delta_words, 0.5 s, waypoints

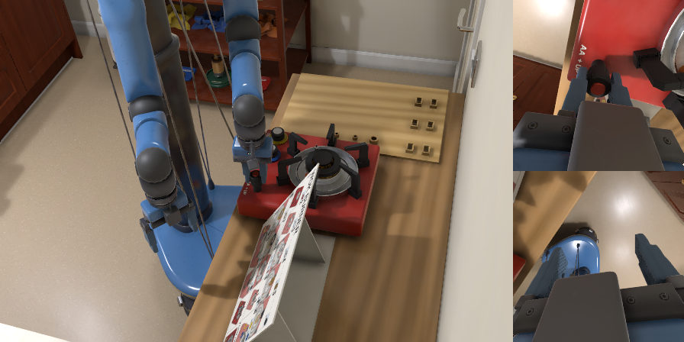R -286 1113 893, 1 100 -5, -84 -2 -55, 94. L -94 1142 1096, 0 100 0, 99 0 -15, 31. Base. Camera 1259, -6 71 70, 100 8 0

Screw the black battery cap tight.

R right 0 L right 0 cw 49 close 31 B500500500
